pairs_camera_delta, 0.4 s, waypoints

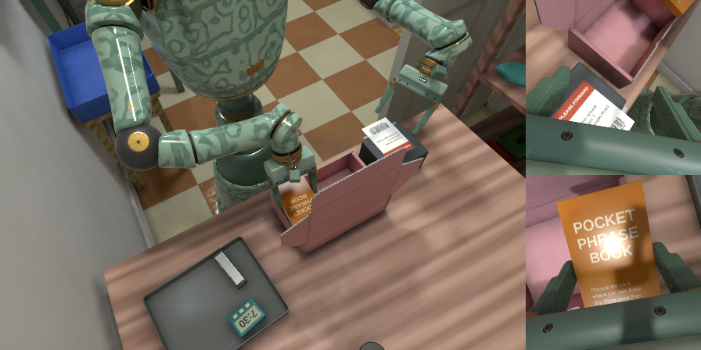R 84 51 890, 21 75 63, -91 38 -14, 85. L 341 -142 899, -44 82 38, -81 -54 23, 94. Base. Camera 930, -9 -52 -85

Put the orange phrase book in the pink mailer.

R: position x=+29 y=-10 z=+9 rotation rx=-0.2 ry=-2.3 rz=-4.5 grip=-6 | L: position x=+0 y=+0 z=-1 rotation rx=-2.4 ry=+3.9 rz=+2.0 | base forward=+0 left=+0 turn_left=+0.0
